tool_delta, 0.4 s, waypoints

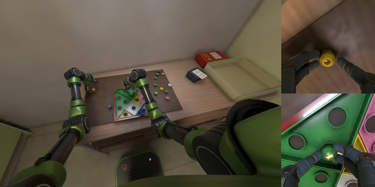R -78 666 495, 1 100 0, 97 0 -25, 20, tips 0 -19 145, 12 18 146, -12 18 146. L -409 678 553, 0 100 0, 44 0 90, 33, tips 0 26 145, 12 -24 146, -12 -24 146. Base. Camera 714, 0 80 60, 100 0 0

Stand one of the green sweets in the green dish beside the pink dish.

R500500501500500501502t500498500i500502500m500502500 L500500499500500502492t500496500i500505500m500504500 B500500500
